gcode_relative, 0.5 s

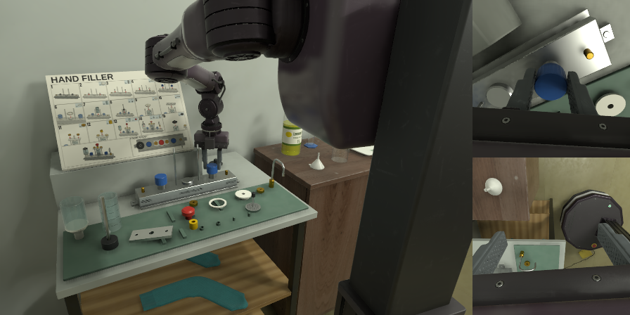R 420 -332 362, -1 0 -100, -96 -26 1, 110. L 575 152 82, 0 0 -100, -41 -91 0, 37. Camera -404 382 531, 88 -28 -39, -31 -95 1

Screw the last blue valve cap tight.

T2 G91 G1 X-3.8 Y-2.5 Z-1.1 A0.2 B0.0 C-58.8 S31.5
